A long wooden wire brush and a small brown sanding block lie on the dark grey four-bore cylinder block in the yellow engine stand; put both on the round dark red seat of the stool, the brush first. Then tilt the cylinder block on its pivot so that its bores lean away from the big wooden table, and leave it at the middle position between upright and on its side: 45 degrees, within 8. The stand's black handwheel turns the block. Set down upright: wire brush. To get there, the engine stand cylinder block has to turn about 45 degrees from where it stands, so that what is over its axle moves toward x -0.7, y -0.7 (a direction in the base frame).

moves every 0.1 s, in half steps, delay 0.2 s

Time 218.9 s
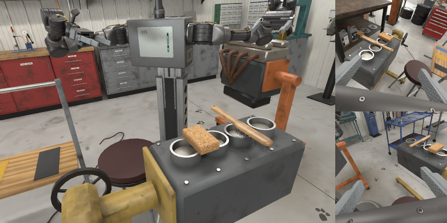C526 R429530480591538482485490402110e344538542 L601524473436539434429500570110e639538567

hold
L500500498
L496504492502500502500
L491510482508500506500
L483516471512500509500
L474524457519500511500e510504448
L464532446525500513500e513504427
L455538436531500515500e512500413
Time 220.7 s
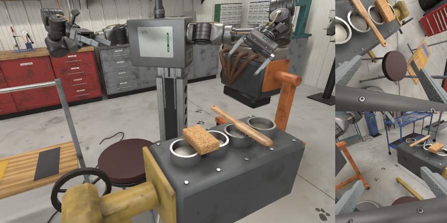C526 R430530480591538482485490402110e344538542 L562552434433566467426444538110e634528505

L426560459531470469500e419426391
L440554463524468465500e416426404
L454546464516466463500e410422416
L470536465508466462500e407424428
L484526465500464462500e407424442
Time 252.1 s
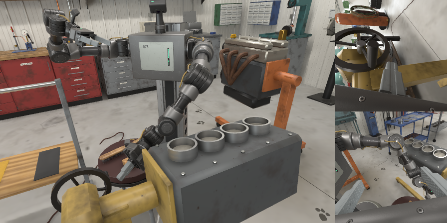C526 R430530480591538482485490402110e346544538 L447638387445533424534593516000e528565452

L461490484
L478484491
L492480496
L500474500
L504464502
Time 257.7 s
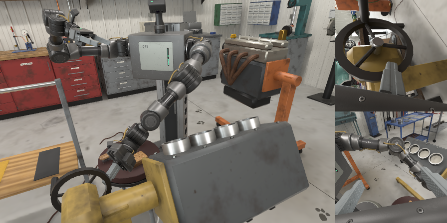C526 R429530481591537482485490402110e346544538 L441627374458533415536592518000e518564454

L512444449
L508448448
L506452446
R504502492 L502452444
L500456444492492502500
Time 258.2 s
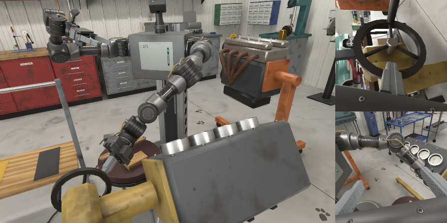C526 R429530481591537482485490402110e346544538 L439618373459532415536592517000e517559454

L498458444494494502500
L498464444496498502500
L495466442496502502500
L493470442496504504500
L491472442496504504500
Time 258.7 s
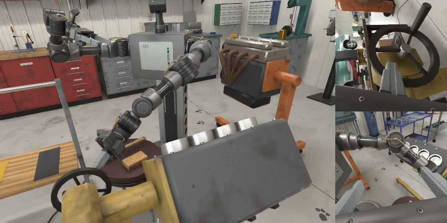C526 R429530481591537482485490402110e346544538 L434612370456533416536592517000e513557455

L491476442496500504500
L491480442496498502500
L491482440
L492486444
L498486458
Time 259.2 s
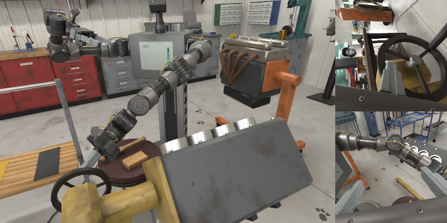C526 R429530481591537482485489402110e346544538 L426609367449534421536592517000e506561458

L505488478
L510488500
R504500496 L507488518
L505490530
L500494536
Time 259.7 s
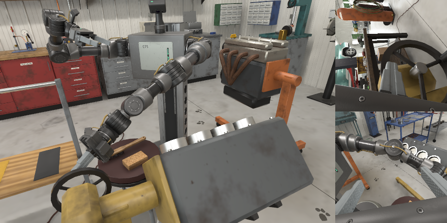C526 R429530479591537482485490402110e346544538 L423608366451533419535592516000e504560459

L495498526
L495502512
hold
hold
hold
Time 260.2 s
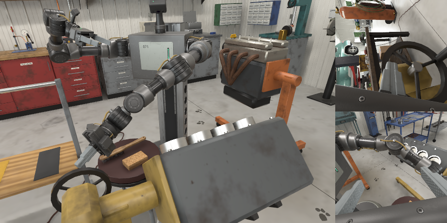C526 R429530480591538482485490402110e346544538 L423607371452532418535593515000e507556458

hold
hold
L506500496
hold
hold
L500498500
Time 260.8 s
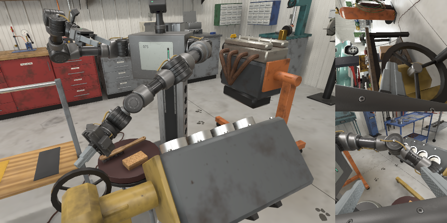C526 R429530480591538482485490402110e346544538 L424607371452532418535593516000e507556458

hold
hold
L511498526500502500540
L524494549500504502540
L537490570500504502540
L539490578502504502540
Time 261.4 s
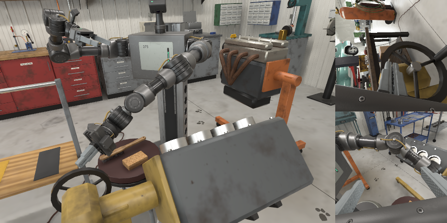C526 R429530480591538482485490402110e346544538 L425607374451532419535593515009e508555457

L535492575502504500540
L529492565502504500535e554474488
L522494549502504500500e540484490
L518496535e526486495
L511498520e512492497
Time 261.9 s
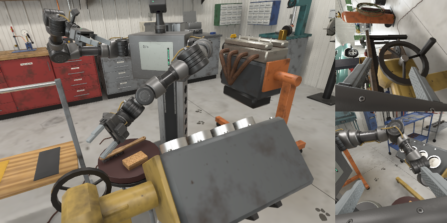C526 R429530480591538482485490402110e346544538 L433605391448532421534593515079e523545452

hold
hold
hold
hold
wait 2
L498500502
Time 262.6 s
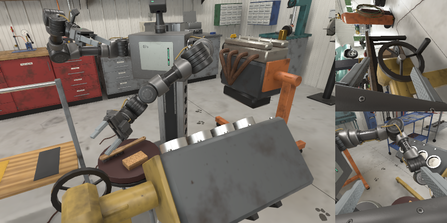C526 R429530480591538482485490402110e346544538 L435604394448532421534593515080e527543451

hold
hold
hold
hold
hold
hold
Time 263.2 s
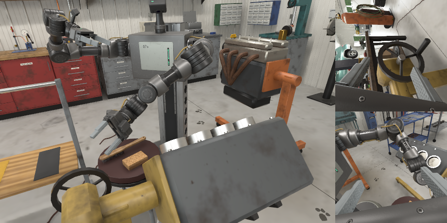C526 R429530480591538482485490402110e346544538 L435604394448532421534593515080e526543451

hold
hold
hold
hold
hold
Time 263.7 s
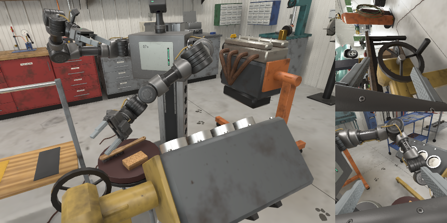C526 R429530480591538482485490402110e346544538 L435604394448532421534593515080e526543451

done
